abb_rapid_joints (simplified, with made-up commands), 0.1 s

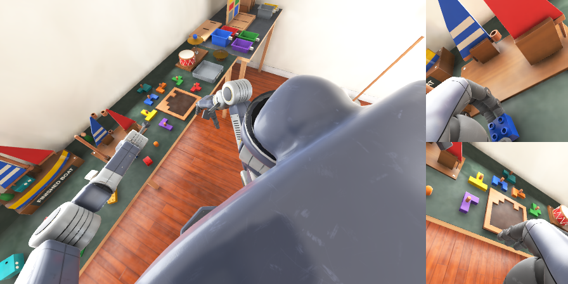R joints 86 11 -52 123 28 -96 -21, 379 -339 203, 0 0 -100, 100 0 0, 96, tips 15 -12 123, 21 106 124, 4 106 125, -13 107 122, -28 104 102. L joints -14 55 -75 37 15 -67 93, 600 -28 28, 3 1 -100, -91 -42 -3, 25, tips 15 -28 124, 23 -68 125, 5 -68 124, -10 -41 63, -21 -39 57. Torso joints 631. Base. Camera 79 -50 725, 34 -37 -87, -73 -68 0
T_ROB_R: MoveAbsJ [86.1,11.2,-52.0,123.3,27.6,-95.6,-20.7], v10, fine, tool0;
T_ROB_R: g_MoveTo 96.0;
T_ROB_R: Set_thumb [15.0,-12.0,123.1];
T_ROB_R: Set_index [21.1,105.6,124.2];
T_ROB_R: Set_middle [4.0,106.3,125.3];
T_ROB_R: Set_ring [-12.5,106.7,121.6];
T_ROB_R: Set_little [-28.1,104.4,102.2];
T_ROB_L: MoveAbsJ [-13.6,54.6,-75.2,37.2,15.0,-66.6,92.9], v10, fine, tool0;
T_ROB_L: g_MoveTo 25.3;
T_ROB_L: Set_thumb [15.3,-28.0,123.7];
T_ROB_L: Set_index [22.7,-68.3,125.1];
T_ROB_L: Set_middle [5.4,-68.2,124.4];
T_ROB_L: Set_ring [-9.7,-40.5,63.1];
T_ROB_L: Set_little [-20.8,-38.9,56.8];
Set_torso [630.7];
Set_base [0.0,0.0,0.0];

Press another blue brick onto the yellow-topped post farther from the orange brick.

T_ROB_L: MoveAbsJ [-11.1,55.5,-75.8,43.1,15.5,-70.2,91.2], v300, fine, tool0;
T_ROB_L: g_MoveTo 10.6;
T_ROB_L: Set_thumb [19.2,-64.4,107.4];
T_ROB_L: Set_index [20.5,-46.4,118.1];
T_ROB_L: Set_middle [5.3,-48.6,116.5];
T_ROB_L: Set_ring [-9.7,-40.6,60.7];
T_ROB_L: Set_little [-19.8,-38.9,53.8];
Set_base [0.0,0.2,0.0];
